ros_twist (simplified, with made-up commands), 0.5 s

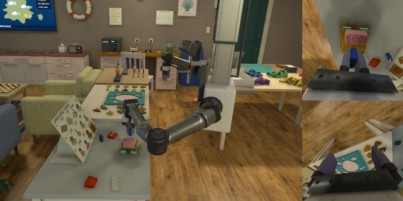R 420 -420 292, 0 0 -100, 0 100 0, 94. L 489 288 135, 0 1 -100, 100 6 0, 15. Base. Camera 65 1511 832, 22 -91 -36, -97 -25 2

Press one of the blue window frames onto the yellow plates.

right_twist: {linear: {x: 0.000, y: 0.000, z: 0.000}, angular: {x: 0.00, y: 0.00, z: 0.00}}
right_gripper: {position: 0.094}
left_twist: {linear: {x: -0.016, y: -0.034, z: -0.089}, angular: {x: 0.00, y: 0.01, z: 0.17}}
left_gripper: {position: 0.000}
cmd_vel: {linear: {x: 0.000, y: 0.000}, angular: {z: 0.000}}
